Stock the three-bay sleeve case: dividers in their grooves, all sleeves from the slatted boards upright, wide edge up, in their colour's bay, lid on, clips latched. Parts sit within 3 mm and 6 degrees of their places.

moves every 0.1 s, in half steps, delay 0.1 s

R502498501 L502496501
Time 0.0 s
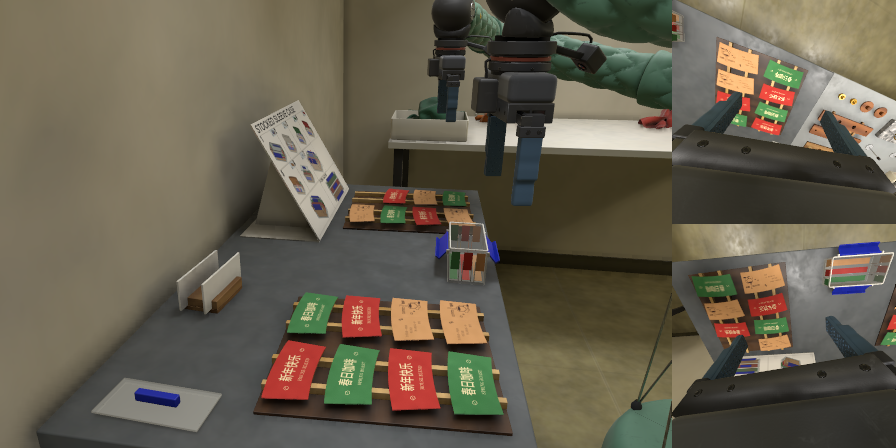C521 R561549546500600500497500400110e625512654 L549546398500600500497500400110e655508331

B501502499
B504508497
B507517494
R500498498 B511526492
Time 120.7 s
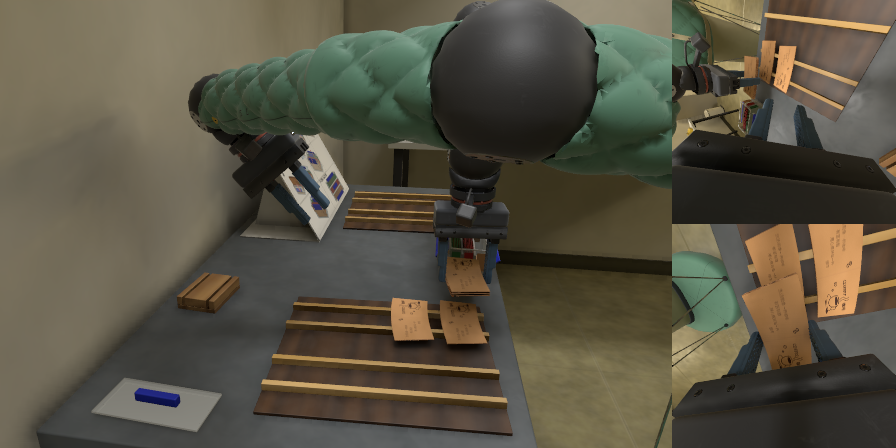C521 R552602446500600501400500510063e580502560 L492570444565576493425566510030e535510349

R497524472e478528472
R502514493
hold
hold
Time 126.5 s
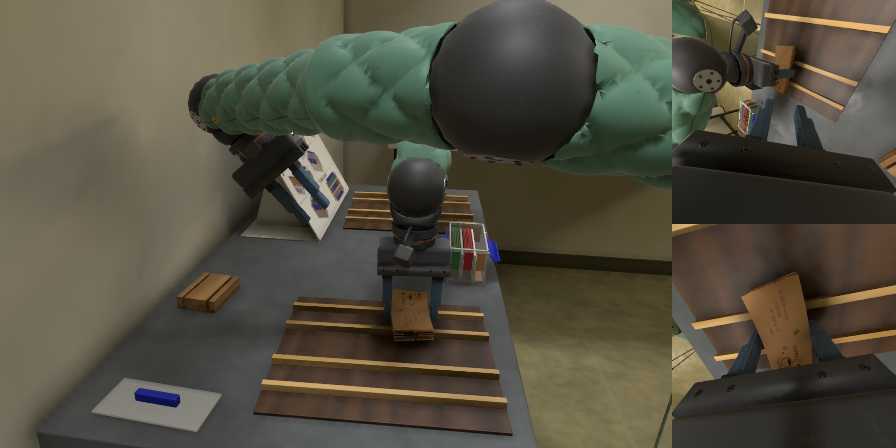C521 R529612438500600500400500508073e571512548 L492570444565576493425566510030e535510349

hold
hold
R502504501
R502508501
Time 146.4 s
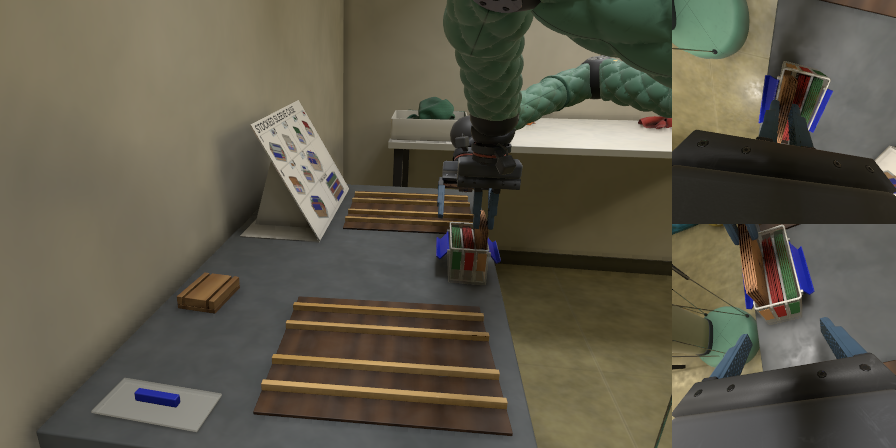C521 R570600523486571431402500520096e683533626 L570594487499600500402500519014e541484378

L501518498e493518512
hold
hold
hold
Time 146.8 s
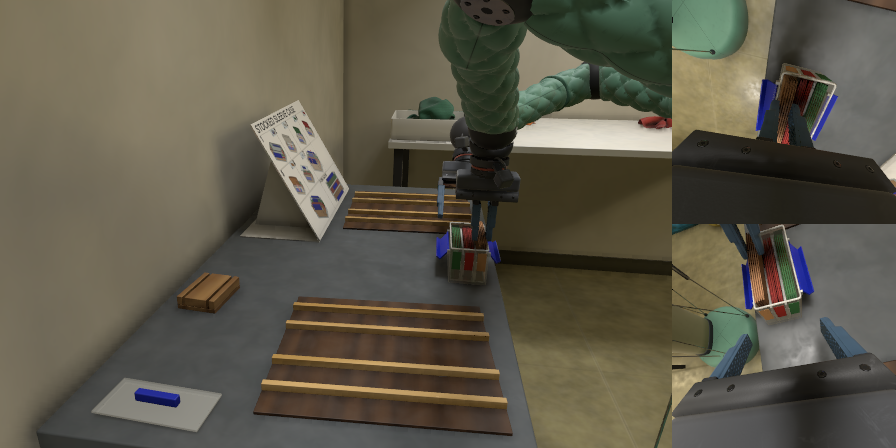C521 R570600523486571431402500520096e683533626 L570598487499600500402500519014e540485379

hold
L502498500
hold
hold
hold
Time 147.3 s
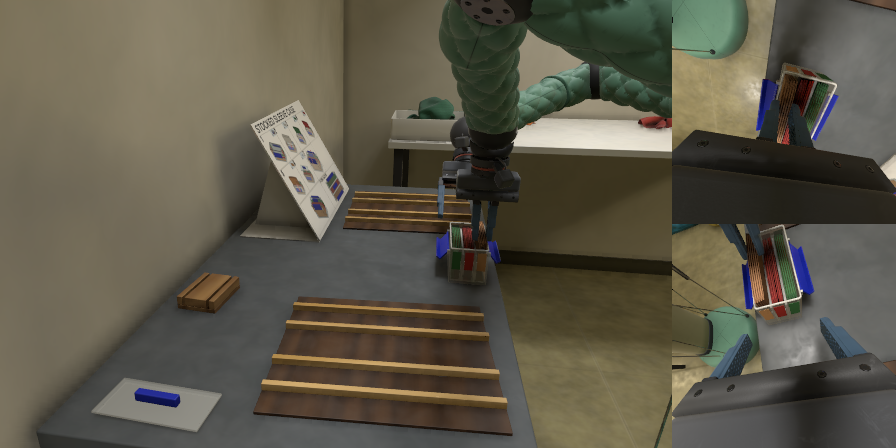C521 R570600523486571431402500520096e683533626 L570598487499600500402500519014e540485379

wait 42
L502496500500500500510
L502496500500500500508
hold
hold
R501502487500498500500 L501484496
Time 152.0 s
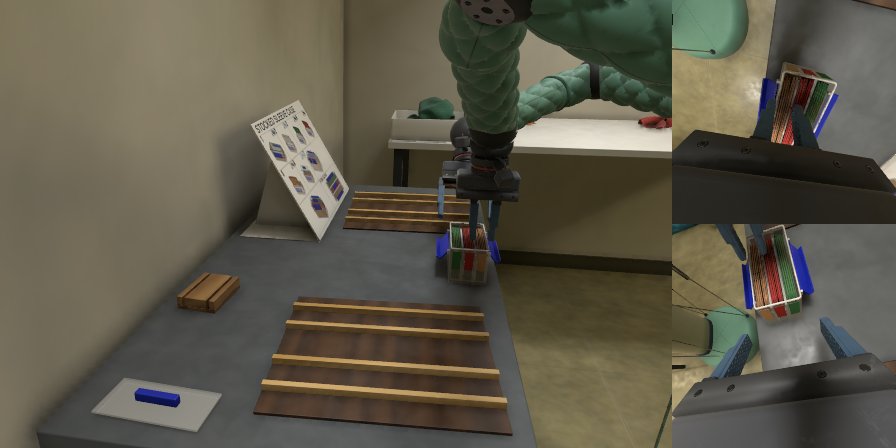C521 R570600523486571431402500520096e683533626 L570598488500600500402500519022e540485379

R500512469500496500500e462494495 L496460493502498500500
R497520457e449490494 L473458476502490501510
R495524456 L442478451505480503500
R498520468 L419498434507472504500
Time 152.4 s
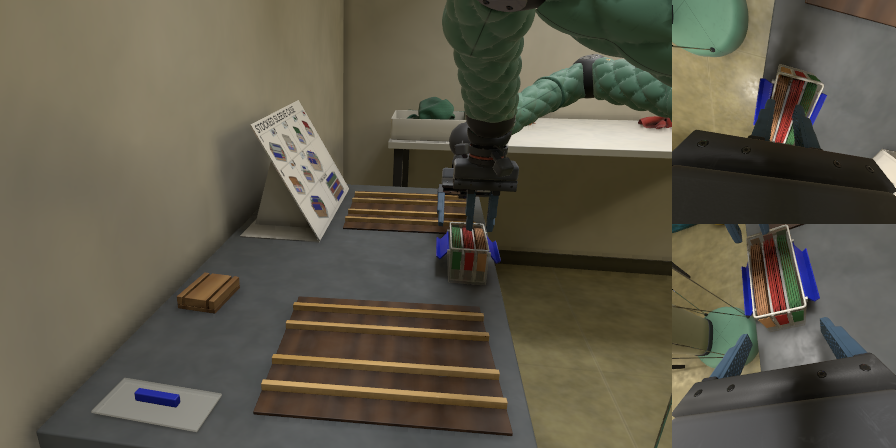C521 R570603517487571430402500518096e677532626 L566592485499600500401499515032e541483374

L411508428507468504500e503522415
R501500496500500500500 L411504428505468505500e508516419
Re491498498 L416504431505470505500e508516426
L414504429507470504500e508514426
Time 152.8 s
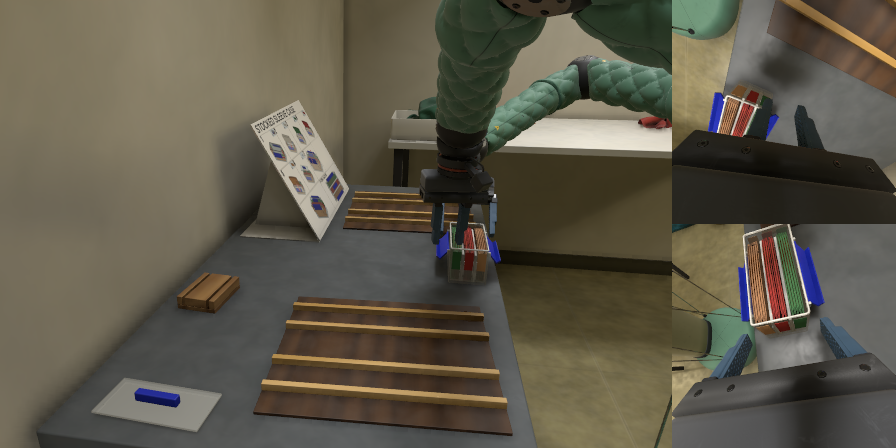C521 R569606514487571430402500518096e674533625 L545593469495600505401496490032e542484352

L411506428507468504500
L413506427505470505500
L414506429505470505500
R502496500 L411506428506468507500e510522442
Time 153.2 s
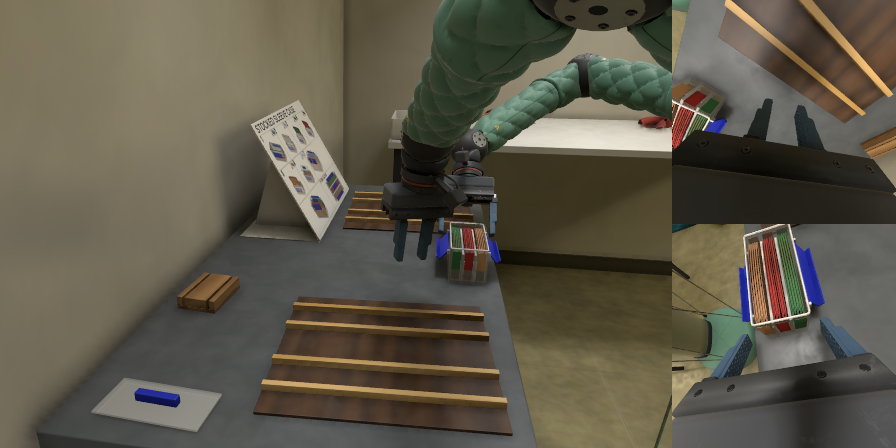C521 R569606514487571430402500518096e673532625 L526595454491599509406494467032e545488335

L414506429506470507500e510518450
L411504428507468504500e510520452
L411506426507468504500e508532450
L411506428505470505500e504556443
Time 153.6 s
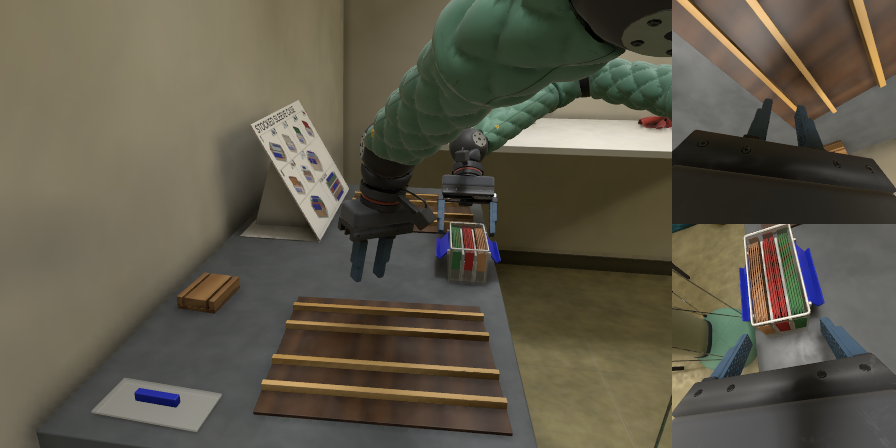C521 R569606514487571430402500518096e674532625 L510597442486599511414494449032e547490326

L411506426505470505500e503560448
L411506426506468507500e504546460
L412504430508468506500e505528472
L414504431507470504500e503524481
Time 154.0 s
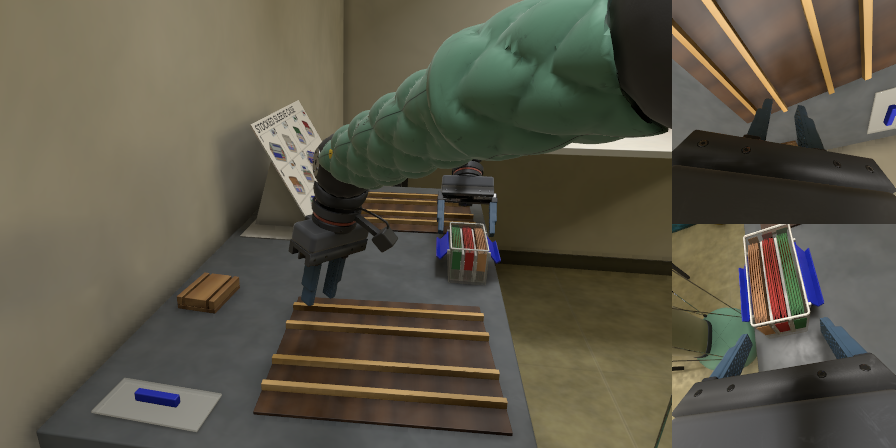C521 R569606514487571430402500518096e674532625 L488599426480597512430494429032e550500312

L413504427505470505500e502524483
L413504425506470507500e500526485
L413504427506470507500e498522492
L411506426508468506500e495524497
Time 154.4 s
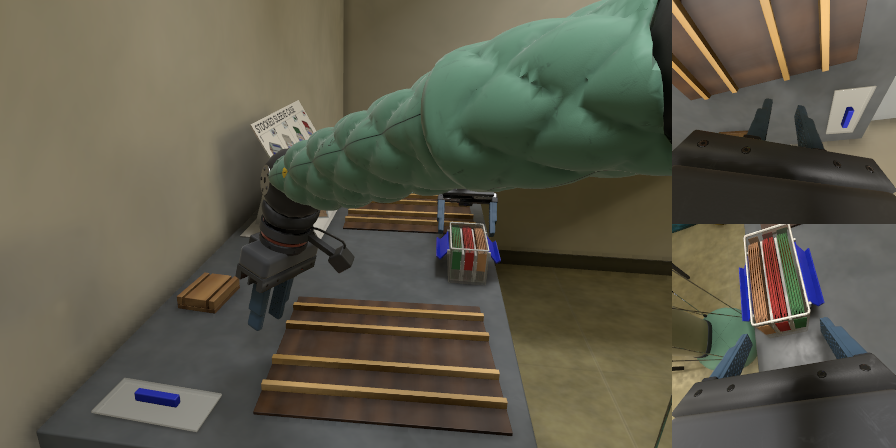C521 R569606514487571430402500518096e674532625 L471600413475596511445495417032e551503308

L411504428507468504500e492542494
L414504429505470505500e490558492
L415506427505470505500e487552499
L428510438505474505500e486534510
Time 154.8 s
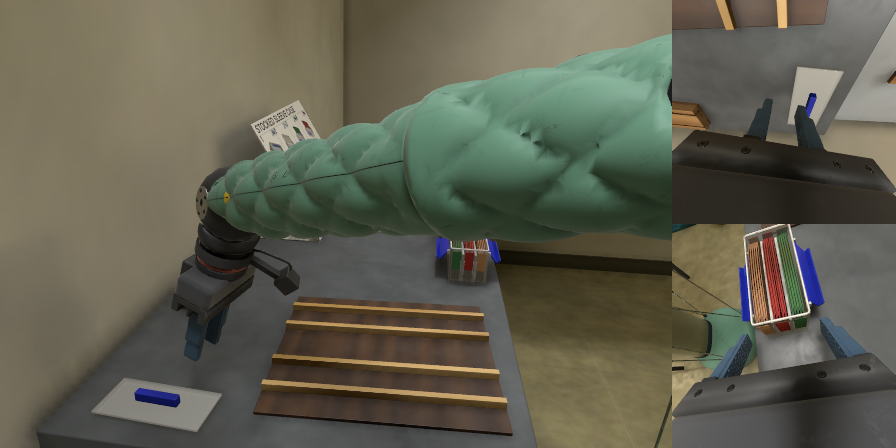C521 R569606514487571430402500518096e674532625 L452602399470595509465498406032e551510304

L450516457503482505500e487522514
L476518477501490504500
L494512491
L500504498
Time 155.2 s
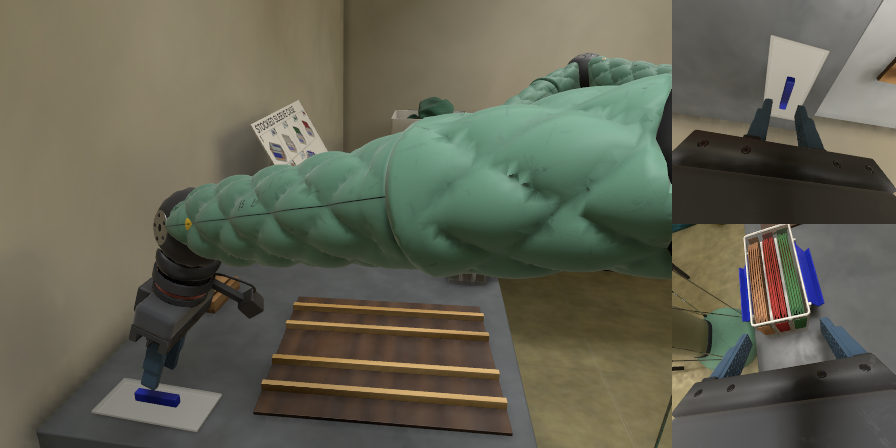C521 R569606514487571430402500518096e674532625 L443605391468594508476500403032e550514304

hold
hold
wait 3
R502498501
hold
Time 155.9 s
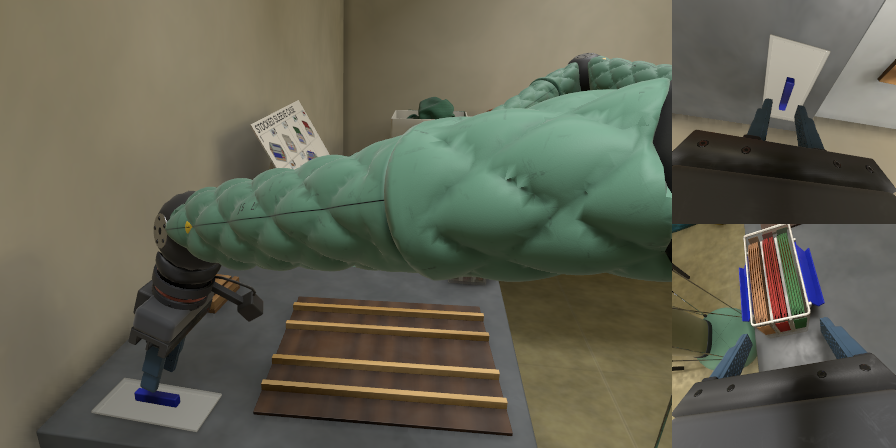C521 R569606515487571430402500518096e674532625 L443606391467594508476500403032e550515305

hold
hold
L498516499
L493532498502500501500
